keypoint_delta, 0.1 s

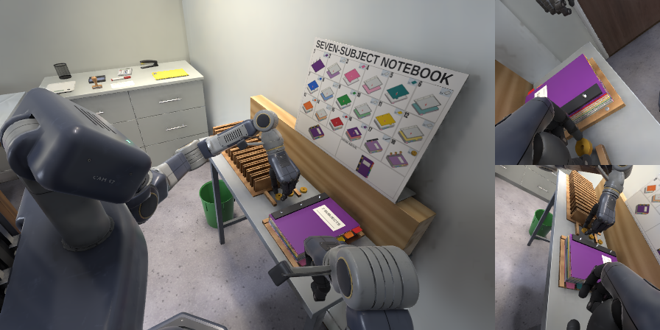R 127 479 264, 0 100 0, -1 0 100, 19, tips 17 24 106, 17 70 108, 6 44 74, -10 41 66, -21 39 60. L 98 547 578, 0 100 0, -51 0 86, 11, tips 15 -28 125, 16 -63 125, 6 -44 71, -10 -41 62, -22 -39 57. Base. Camera 594, 0 60 80, 100 1 0

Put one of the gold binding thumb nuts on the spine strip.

R500500500500500504500500495t500500500i500500500m500500500l500500500 L499467475501500494500500504t501497499i500503500m500500500r500500500l501500499 B500500500
